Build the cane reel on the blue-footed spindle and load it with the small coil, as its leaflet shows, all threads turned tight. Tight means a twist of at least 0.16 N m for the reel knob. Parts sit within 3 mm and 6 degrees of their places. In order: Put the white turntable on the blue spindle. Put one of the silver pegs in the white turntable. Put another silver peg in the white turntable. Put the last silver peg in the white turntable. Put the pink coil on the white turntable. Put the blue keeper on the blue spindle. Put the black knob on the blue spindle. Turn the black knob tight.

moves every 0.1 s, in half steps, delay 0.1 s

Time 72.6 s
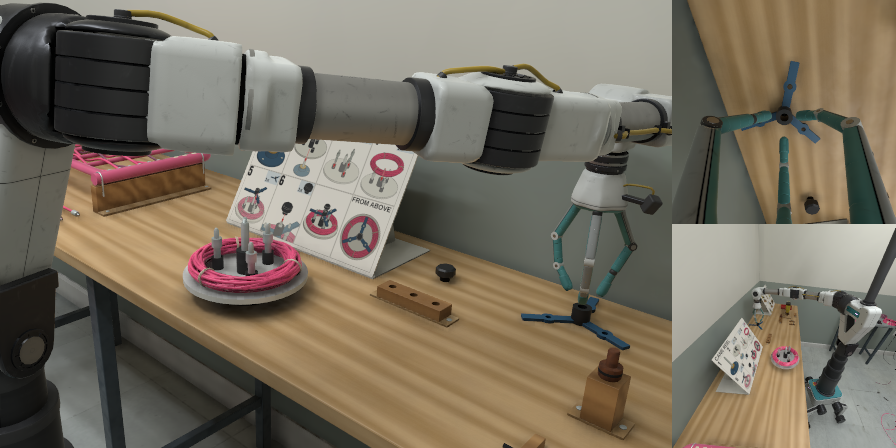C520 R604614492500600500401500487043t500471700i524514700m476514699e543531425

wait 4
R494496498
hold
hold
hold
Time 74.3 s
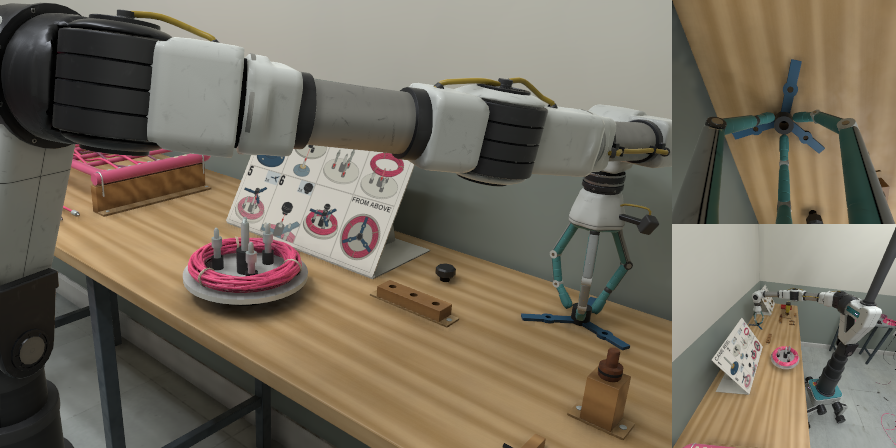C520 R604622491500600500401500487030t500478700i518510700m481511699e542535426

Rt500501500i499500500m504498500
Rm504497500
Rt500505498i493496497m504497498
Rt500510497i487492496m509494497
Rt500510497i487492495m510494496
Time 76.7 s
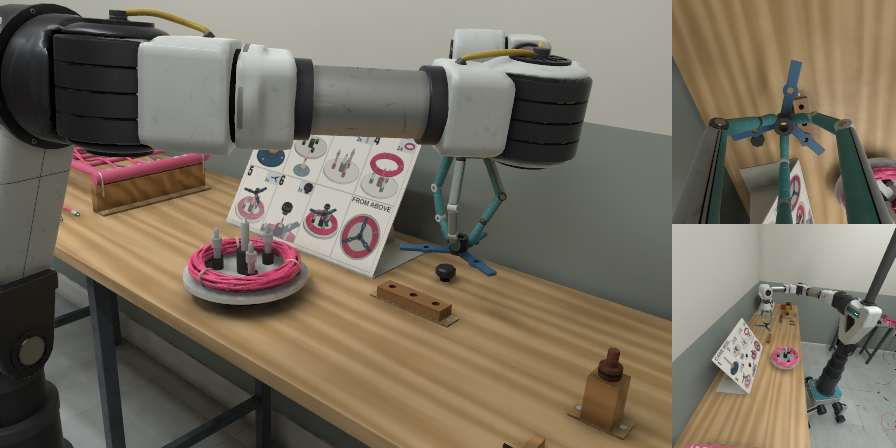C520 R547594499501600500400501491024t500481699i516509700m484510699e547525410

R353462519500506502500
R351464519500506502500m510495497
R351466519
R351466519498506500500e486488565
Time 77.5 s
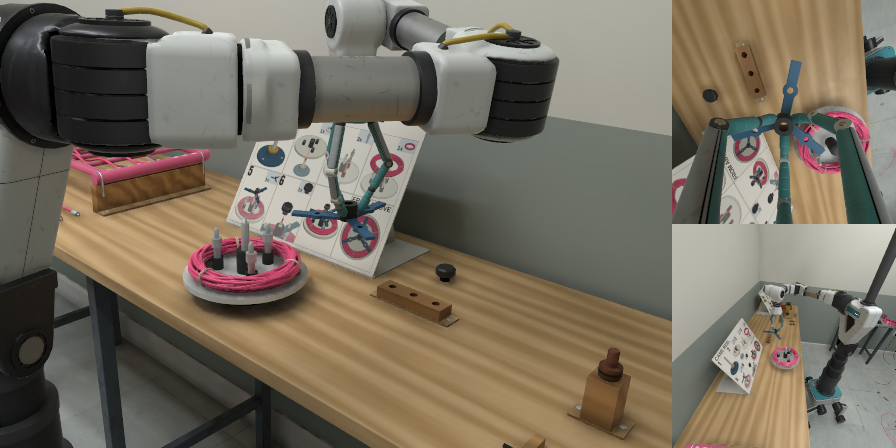C520 R502584506501600500400501497024t500481699i516509700m484510699e542522430

R351478519
R353482519500504500500
R363490516
R379498515
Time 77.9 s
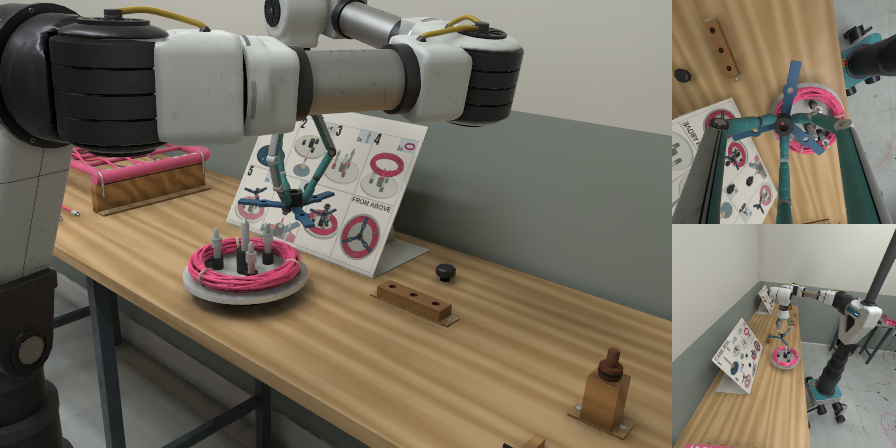C520 R479581509500600500400500499024t500481699i516509700m484510699e536521445

R407506510500502502500e467500554
R433514508
R462516504
R480518501
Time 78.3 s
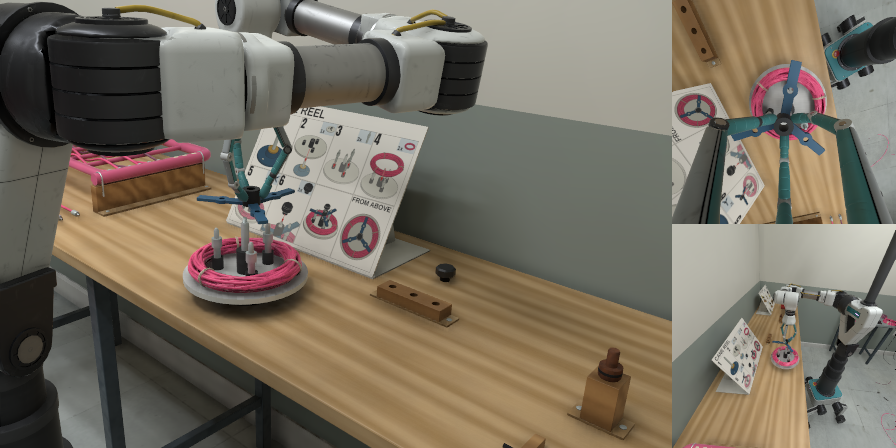C520 R466582511500600500400500500024t500481699i516509700m484510699e531521453

R490512499
hold
hold
Rm510493497
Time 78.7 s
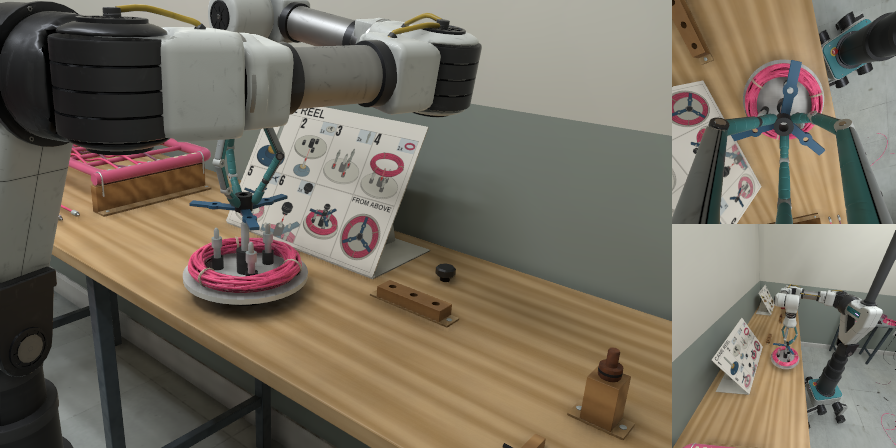C520 R463584511500600500400500500024t500481699i516509700m484510699e530522454

hold
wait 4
R498500500
hold
hold
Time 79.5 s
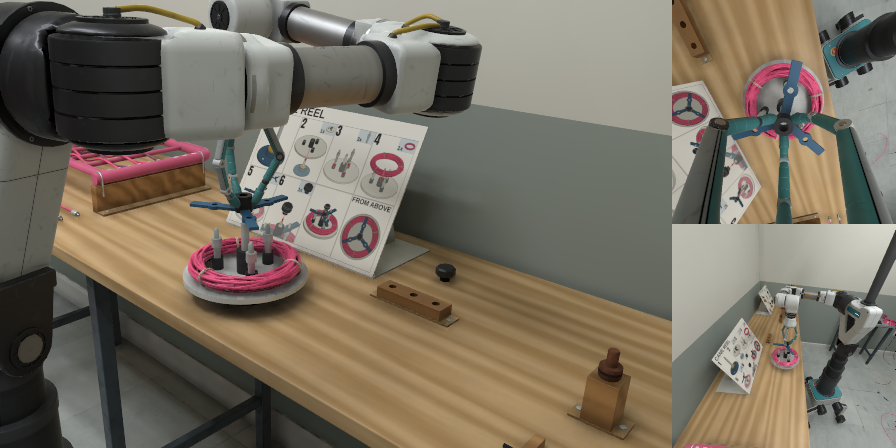C520 R463584511500600500400500500024t500481699i516509700m484509699e530522454

R500508498
R500516498500498498500
R500526496
R498532498
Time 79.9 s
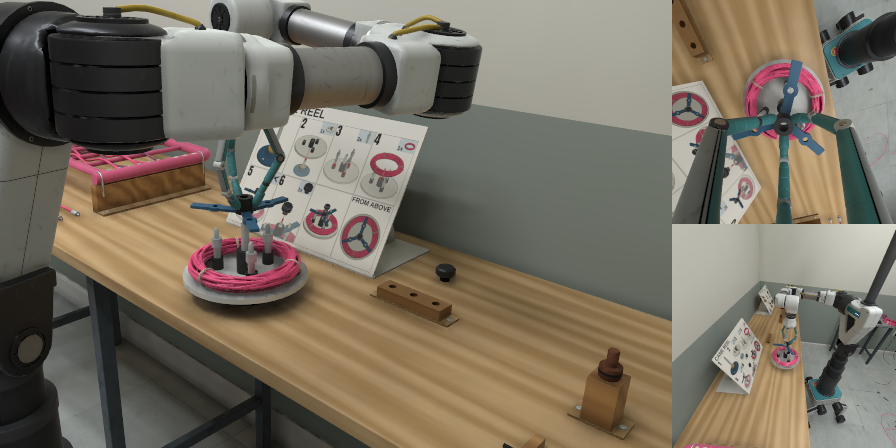C520 R464586511500600500400500500024t500481699i516509700m484509699e530523454

R498536498500498500500
R498536500
R498532500
R498526500
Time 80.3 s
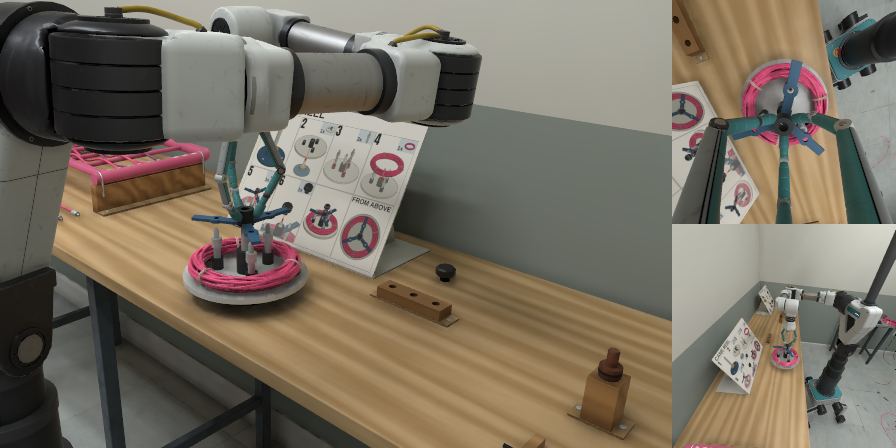C520 R464591511500600500400500499024t500481699i516509700m484509699e531525453

R498524500
R498522500
R498522500
R498520500
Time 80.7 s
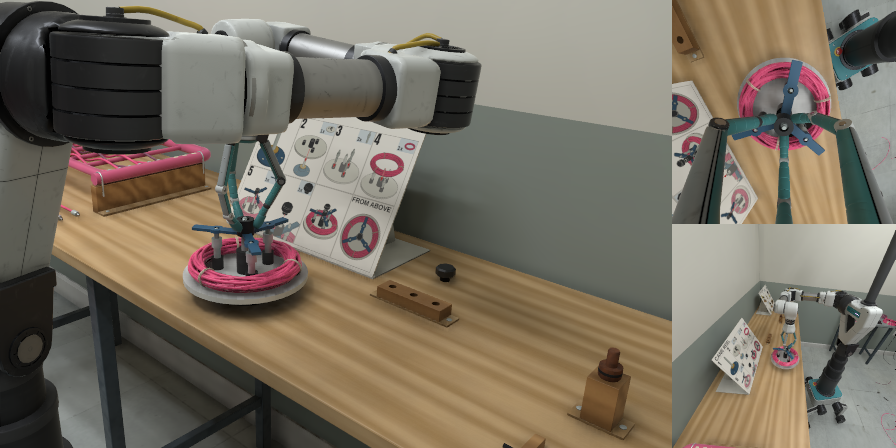C520 R464596511500600500400500499024t500481699i516509700m484510699e531528453

hold
hold
hold
Ri488492496m511494496
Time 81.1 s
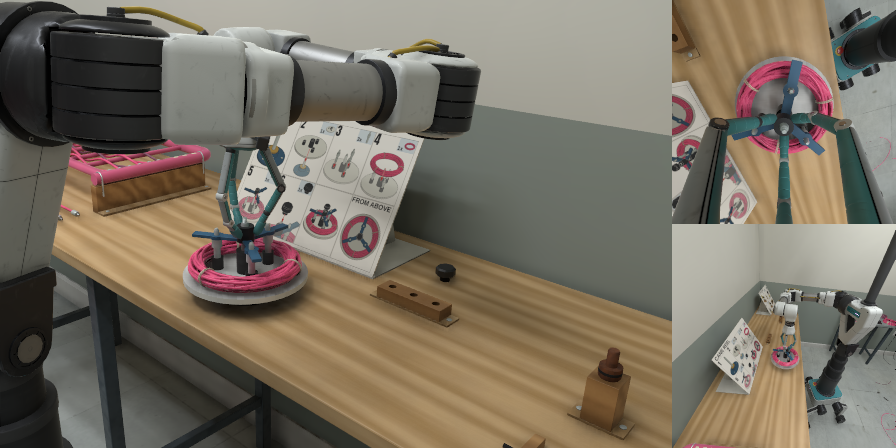C520 R464598511500600500400500499024t500481699i516509700m484510699e531529453

hold
Rt500510497i487491495m512493495
Rt500511497i485490495m514492495
Rt500512497i483489494m515491494
R496500498t500508498i488492496m510494496
hold
Rt500506498i491494497m508495497
Rt500502499i497498499m503498499
R498498500t500499500i501500500m500501500
R498496500t500499500i501501500m499501500
R498494500t500499500i502501500m499501500
R498482500t500498500i502501500m498501500
R498468500t500497500i502501500m498501500
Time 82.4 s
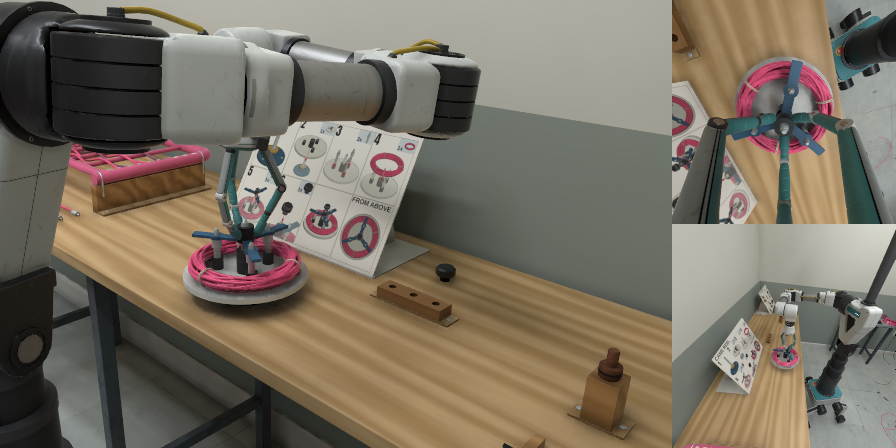C520 R464598511500600500400500499029t500479699i518510700m482511699e531529453

R502442500500498500500t500492500i507504500m493504500
R510422501500494500500t500491500i508505499m492504500
R534414506500482500500
R563420512500470500500i503502500
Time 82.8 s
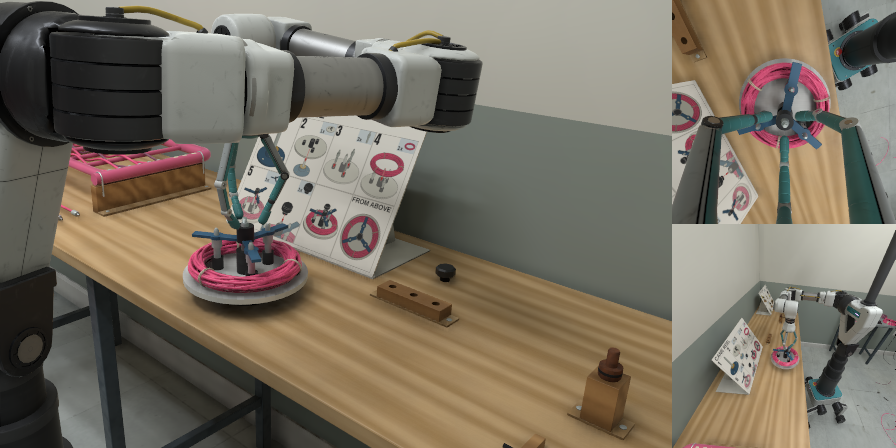C520 R465590511500600500400500497047t500470699i525515699m475515699e531524452

R591438519500460500500
R613458523500452500500
R621476523500450500500
R625490524500448498500
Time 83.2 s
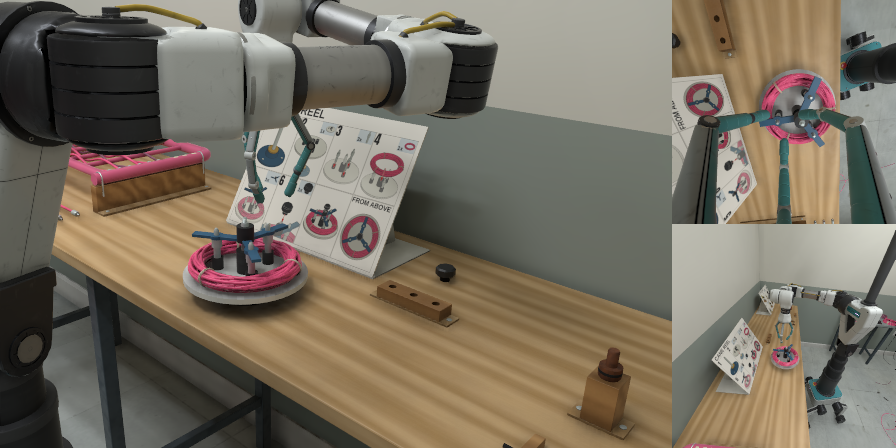C520 R477581514499600500402499480050t500469699i527516700m473516699e534521447

R627502524500448498500
R627510526502446498500
R625518526502446498500
R625522526502446498500
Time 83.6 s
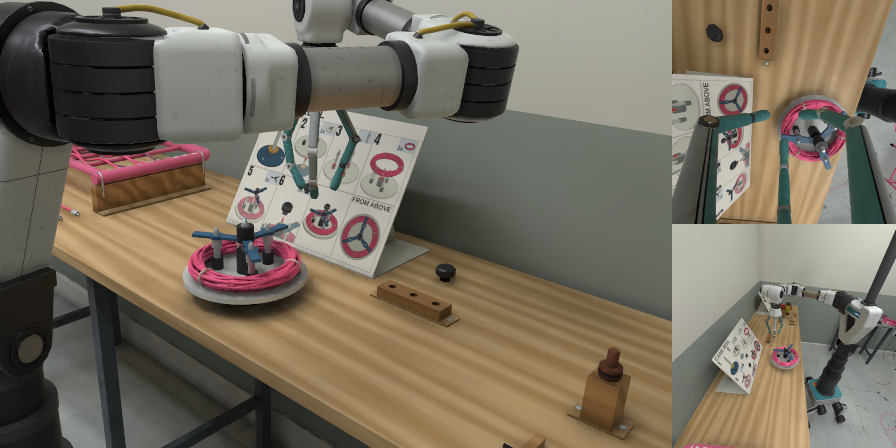C520 R499581518499600500413499450050t500469699i527516700m473516699e539521439

R625528524500446498500
R623532523500446498500
R621538523500446498500
R619544523500448498500
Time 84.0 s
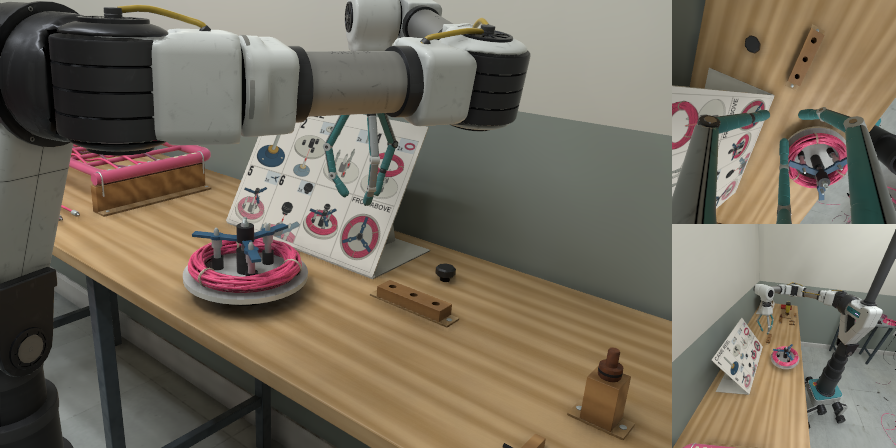C520 R516585521499600500428499430050t500469699i527516700m473516699e540522436

R617552521502448498500
R613558521502448498500
R609566521502446498500
R601572520500446498500
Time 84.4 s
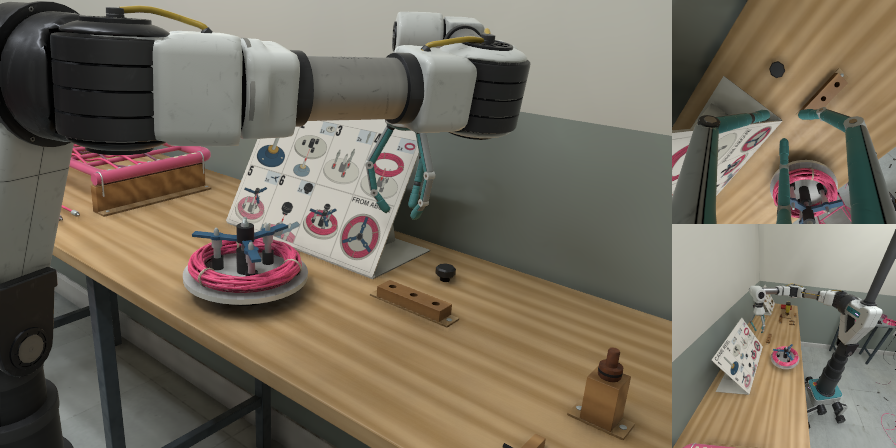C520 R537594526499600500454499411050t500469699i527516700m473516699e540526437

R585580517500446498500
R567580514502446498500
R546574507502448498500
R528560504502450498500
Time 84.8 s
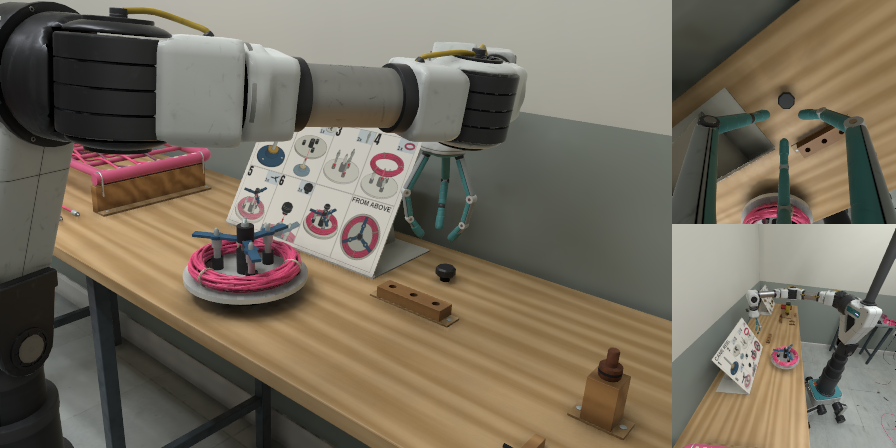C520 R551606528499600499481499402050t500469699i527516700m473516699e538530440

R512544501502460498500
R504530500500470498500
hold
hold
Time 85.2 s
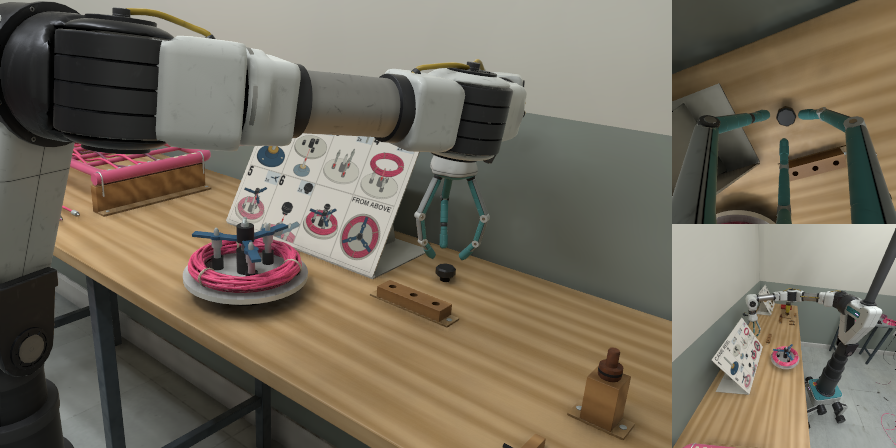C520 R554613529500600500501500400050t500469699i527516700m473516699e537533441

hold
hold
R496498500
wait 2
R498504496
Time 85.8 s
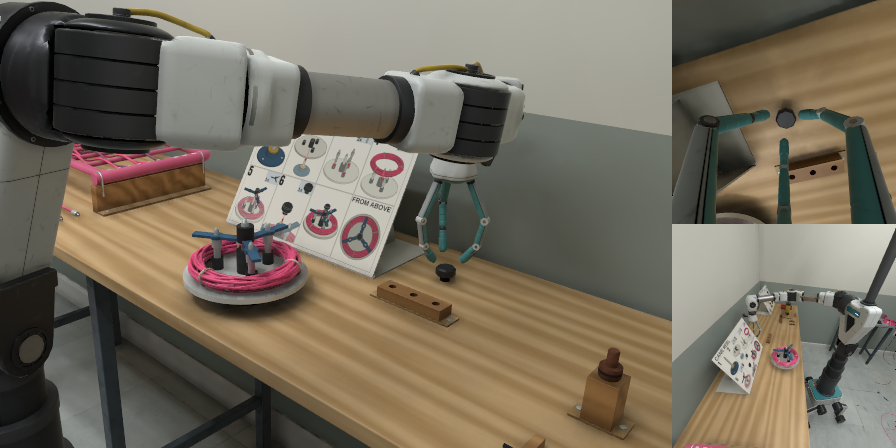C520 R554615529500600500504500400050t500469699i527516700m473516699e537533441

R498512494
R498526492
R496534494t500502500i498498500m501499500
R496534496t500504500i496497500m503498500
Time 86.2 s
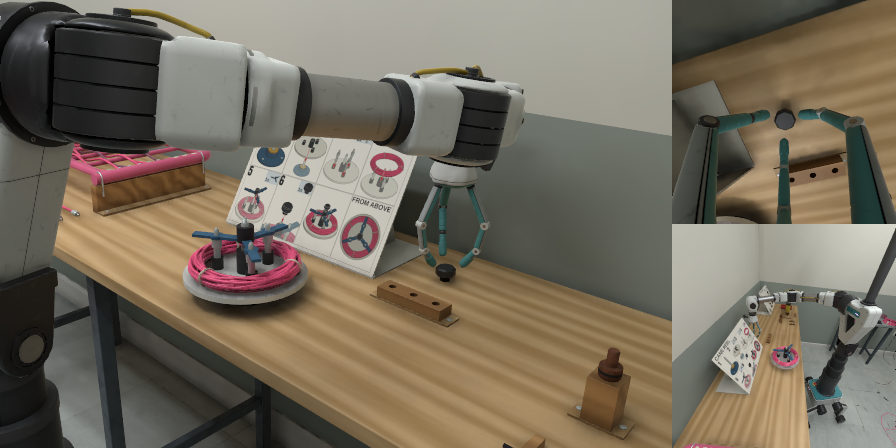C520 R554617528500600500504500400050t500469699i527516700m473516699e537534441

R496528498t500504500i496497500
R496518498t500504500i496498500m503498500
Rt500504500i496498500m503498500
Rt500504500i496498500m503498500
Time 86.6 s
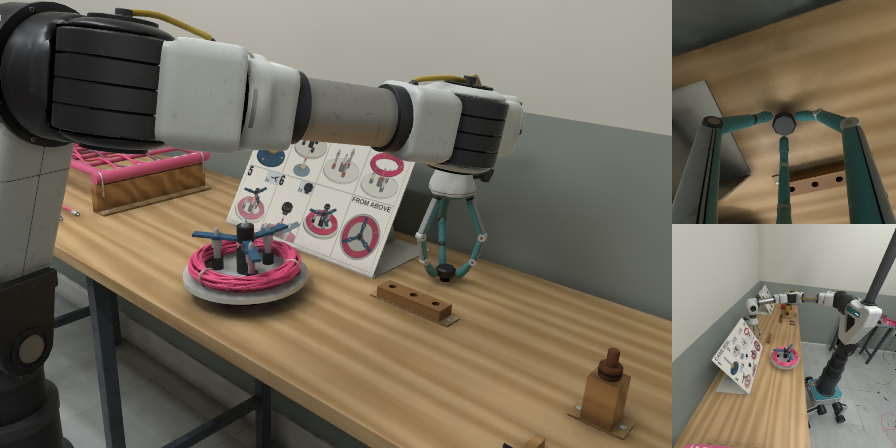C520 R554622528500600499504499400039t500474699i522513699m477513699e536536441

Rt500504500i496498500m503498500
Rt500504500i496497500m503498500
Rt500499500i500499500m503498501
Rt500502499i496497498m502499499
Rt500507498i490494497m508496498
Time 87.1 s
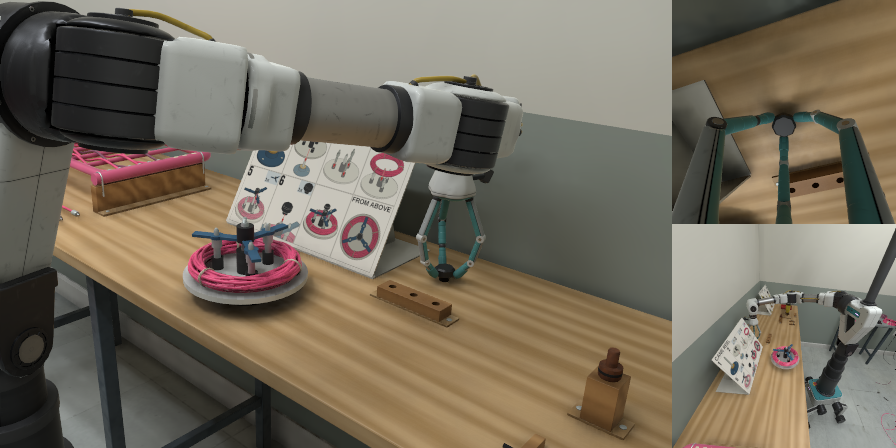C520 R554622528500600500504500400033t500477700i520512700m480512700e536537441

Rt500510498i488494497m509495497
Ri489494497
Rt500508498m509495497
Rt500507498
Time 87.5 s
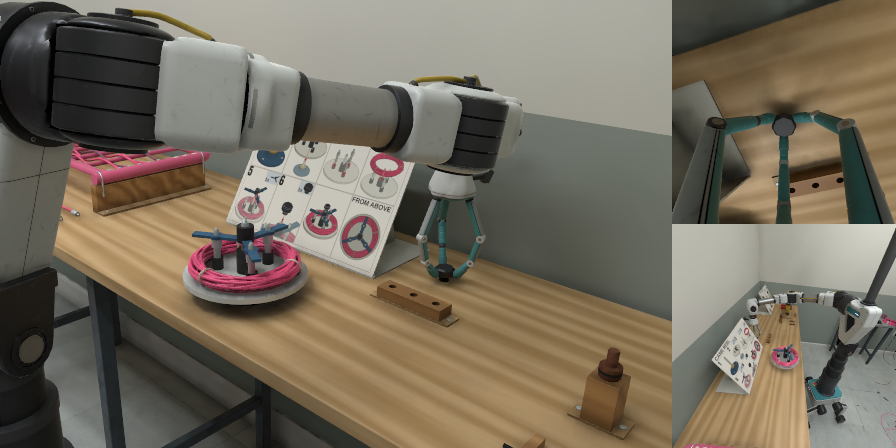C520 R554622528500600500504500400031t500479699i518511700m480511699e536537441

R498494500
R498482500
R498466500500498500500
R498438498502490500500
R496412498500480500500
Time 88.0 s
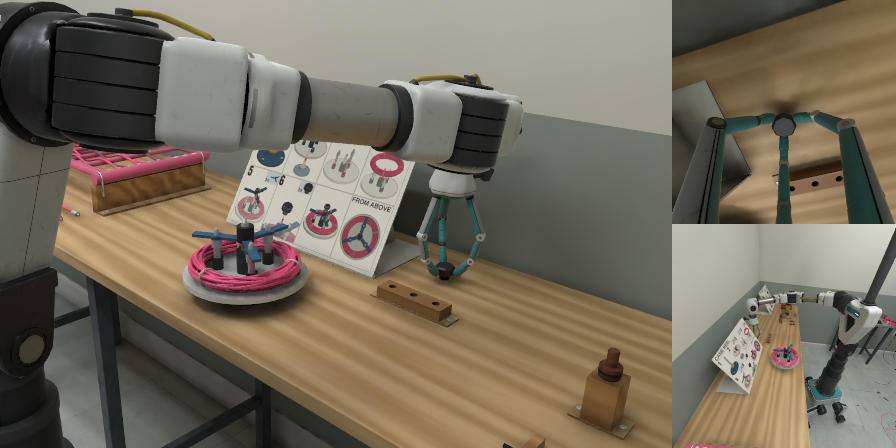C520 R554620528500600500505500400031t500479699i518511700m480511699e537535440

R496386498500468500500
R490368497500460500500
R472362494500454500500
R449366489500452500500
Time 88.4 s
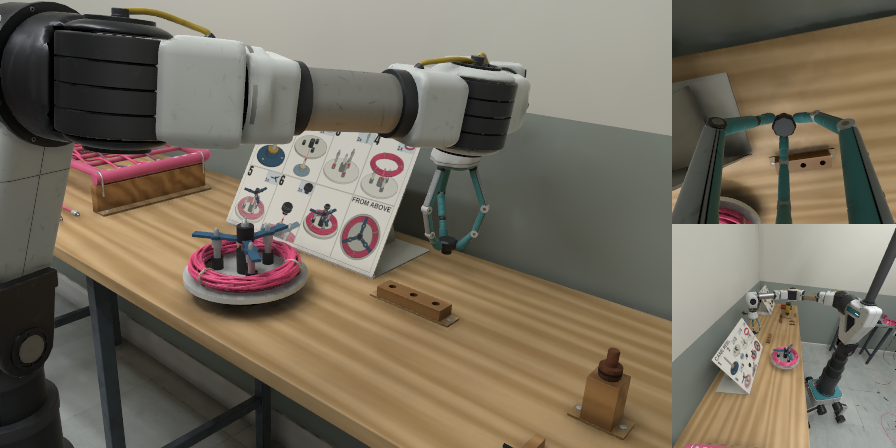C520 R553603528500600500521500402031t500479699i518511700m480511699e539527439

R421382483498450500500e509448483
R397400480498450500500
R379420477498448500500
R369436474498448502500t500508498i489492496m511494497
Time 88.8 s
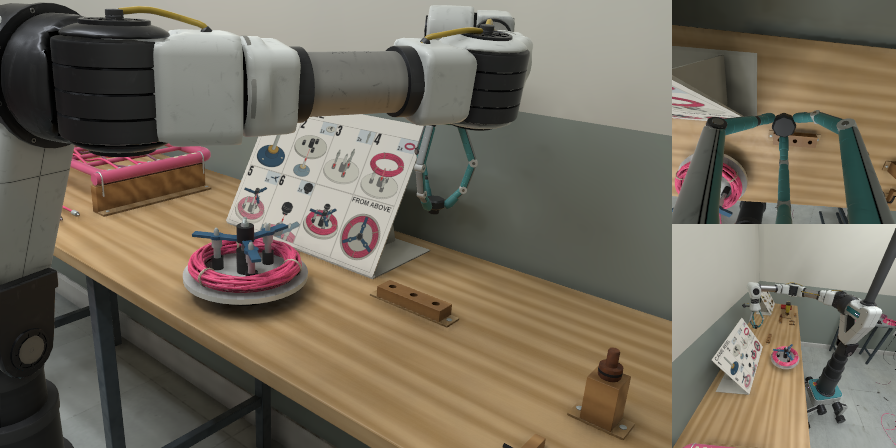C520 R542585526501600500546500411031t500479699i518511700m480511699e540520436

R363448472500450502500t500509497i488492495m512493496
R359460472498450502500t500510497i486491495m514493495
R355470471500450502500t500511497i485491495m514492495
R353478471498450500500
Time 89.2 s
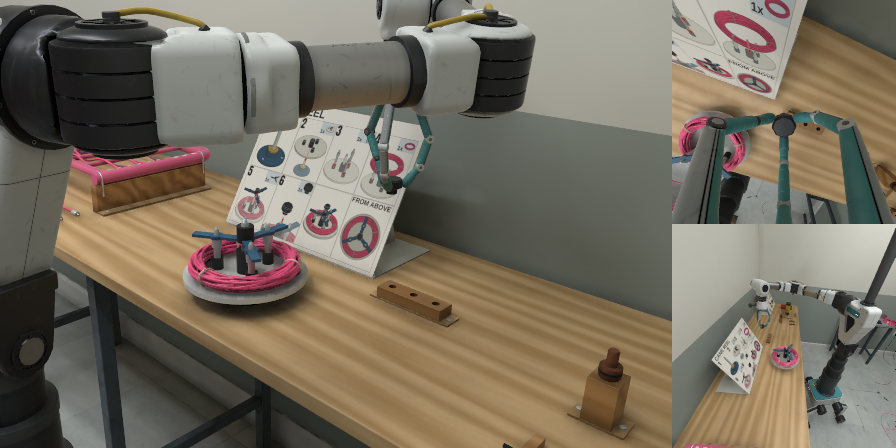C520 R521578522500600500568500427031t500479699i519511699m481511699e540517436

R353484471498450500500t500507498i490494497m509495497
R353490471498450500500
R353498473500450502500
R353504471500448502500
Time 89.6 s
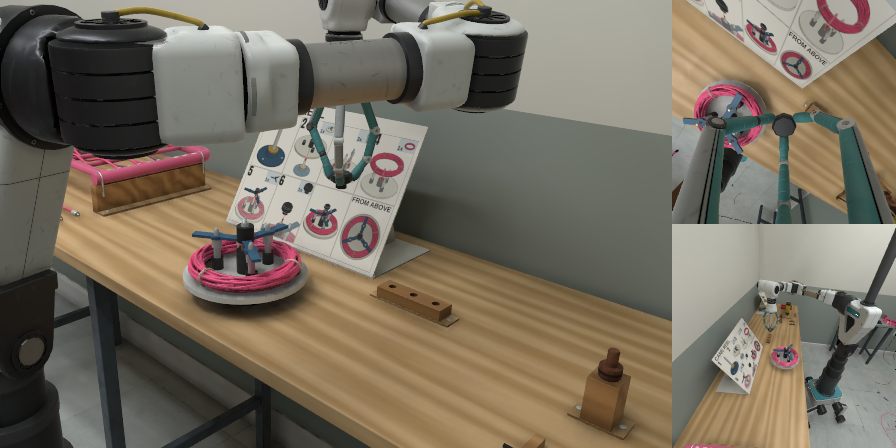C520 R502576518501600500584499445031t500479699i519511699m480511699e539517439

R355512471500448502500
R359518472500450502500
R373526474498450502500
R391532477498450502500e473512542
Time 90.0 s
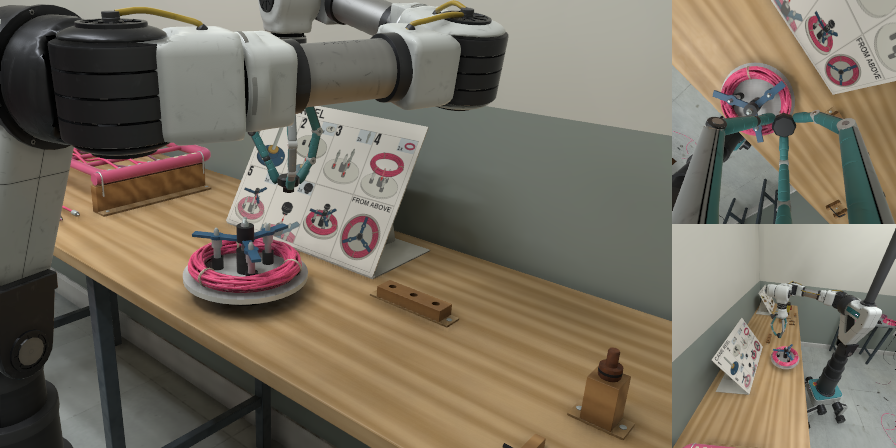C520 R477578514500600501596500473031t500479699i519511699m480511699e534519449

R421534483498450500500e480514531
R447532489500454500500
R468528494500464500500
R484522497500474502500
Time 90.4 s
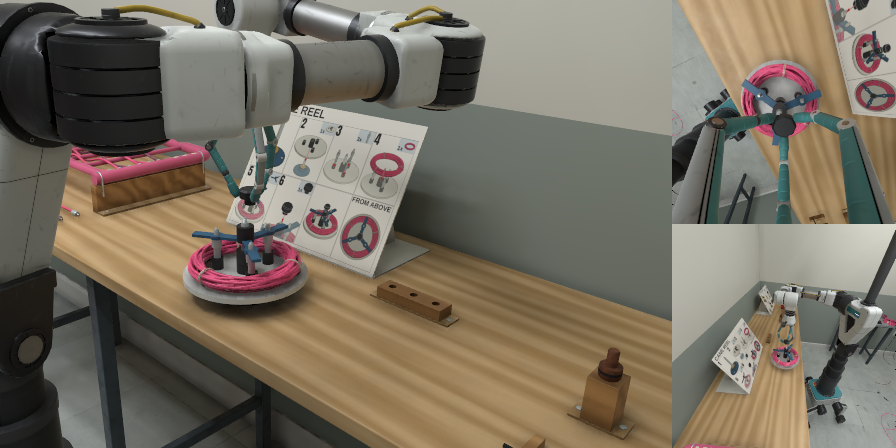C520 R465583511500600500600500499031t500479699i519511699m480511699e530521454

R492514498
hold
hold
hold
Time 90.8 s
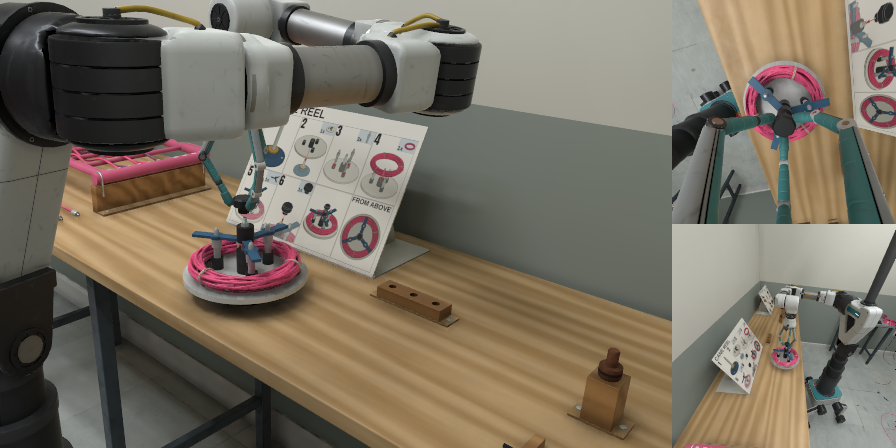C520 R463585511500600500600501508031t500479699i519511699m480511699e530522454

hold
R498498500
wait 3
R498500498
R500506498
R500510498
R500512498500498498500
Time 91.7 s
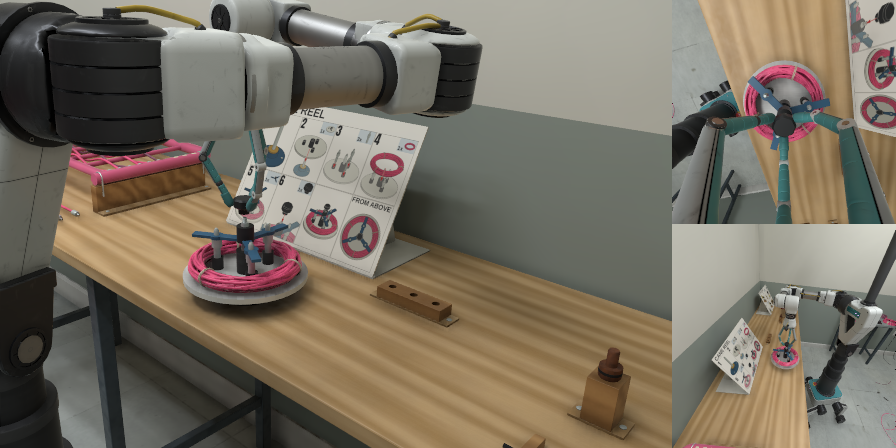C520 R464586511499600500600501508031t500479699i519511699m480511699e531522454

R498512500
R498514500
R496512500
R498508500
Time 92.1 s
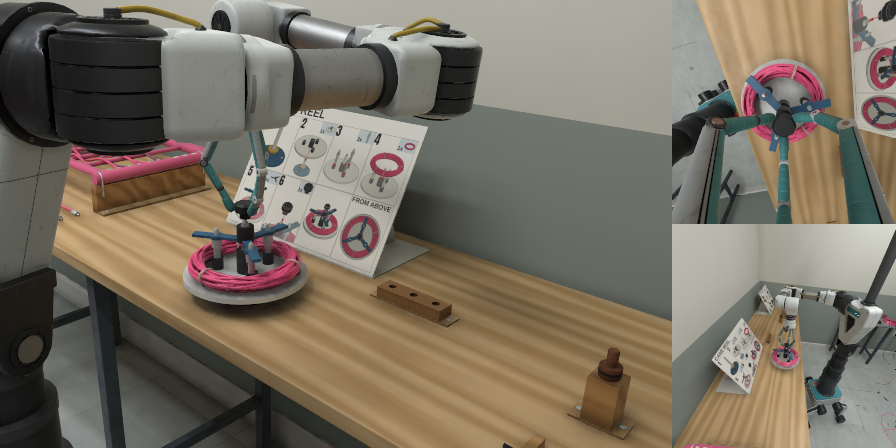C520 R464588511500600500600500509031t500478699i519511699m480511699e531523454

Ri489494497m511495497
R498498500t500509498i487493496m513494496
Rt500510498i486492496m514493496
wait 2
Rt500510497
hold
Rt500508497i488494496m512494496
R498498500500518500500t500507498i490494497m511495497
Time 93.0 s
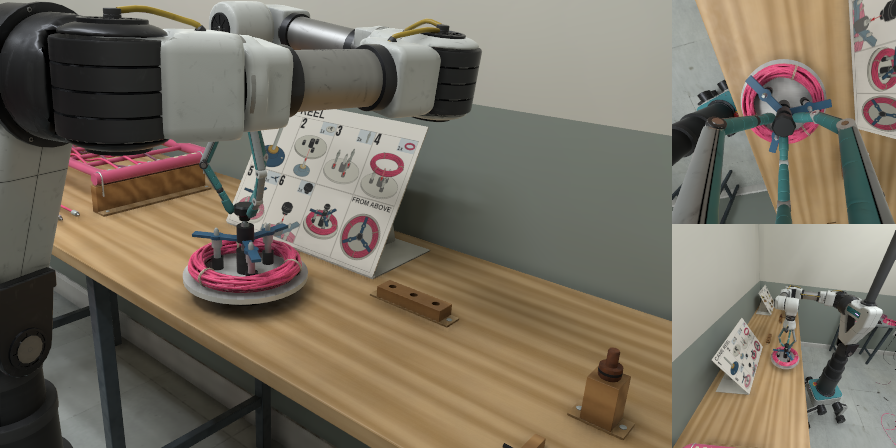C520 R464589511500600500600500509031t500478699i518511699m480511699e531523454

R500498500500542500500
R500498500500576500500i489495497
R500500500502604500500m510494497
R500500500502624500500t500509498i488495496m511493496
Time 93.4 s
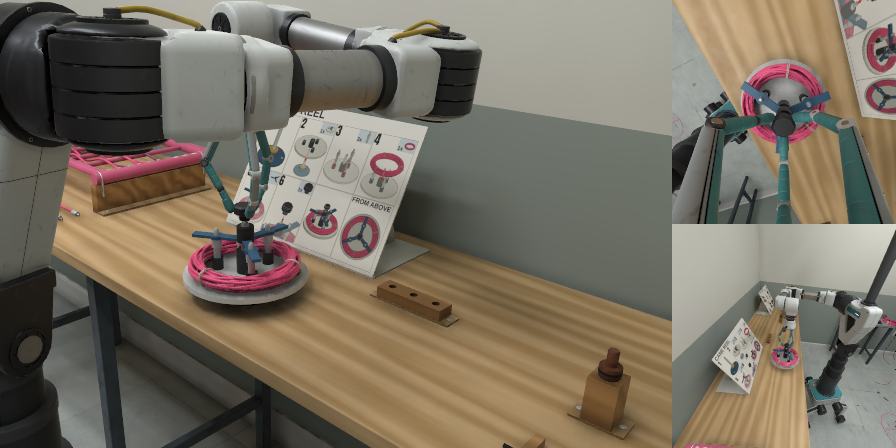C520 R464589511500600500599500485031t500478699i519510699m481511699e531524453

R500500498500634500500t500511498i486494496m513493496
R500500498500640500500t500512497i485492495m515492495
R500500498500640500500m516492495
R500498498500642500500e502498496
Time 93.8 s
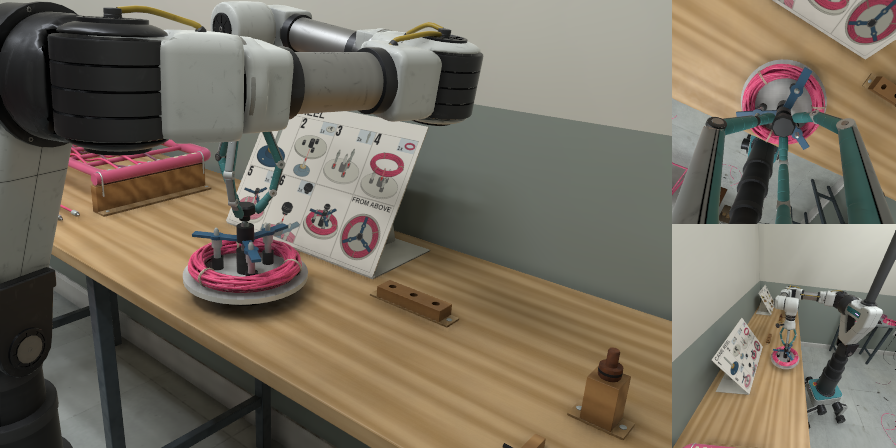C520 R464589511500600500565500424031t500478699i518510699m480510699e531525453

R500498498500640500500
R500498498500642500500
R500500498500640500500
R500500496500642500500
